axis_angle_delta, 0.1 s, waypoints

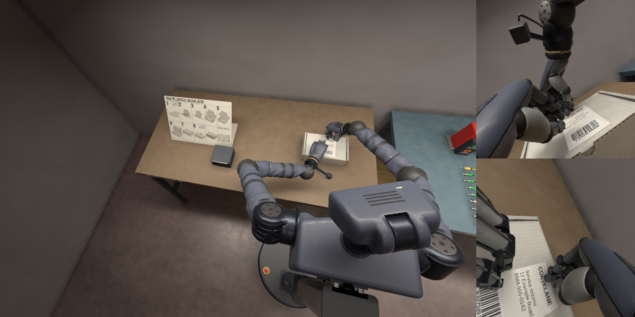R 681 -43 932, -1 -2 -100, 74 68 -2, 0, tips 14 51 116, 24 44 123, 3 45 123, -13 51 121, -28 53 109. L 586 -13 960, 63 -31 -71, -70 18 -69, 0, tips 15 -40 125, 21 -53 126, 4 -53 125, -12 -53 122, -27 -54 109. Base. Camera -60 226 2022, 42 18 -89, 21 -97 -10

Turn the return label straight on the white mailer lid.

right position: -0.1 -0.1 -0.9; rotation: -0.46 0.81 -0.37 0.4; thumb: -0.6 -0.9 0.5; index: 0.3 0.8 0.3; middle: -0.1 0.5 0.3; ring: 0.0 0.0 0.0; little: 0.0 0.0 0.0
left position: 0.3 2.0 0.0; rotation: 0.16 -0.22 -0.96 5.1; thumb: 0.0 -0.3 0.0; index: 0.0 0.2 0.0; middle: 0.0 0.2 0.0; ring: 0.0 0.2 0.0; little: 0.0 0.0 0.0
base: -0.1 0.0 0.0
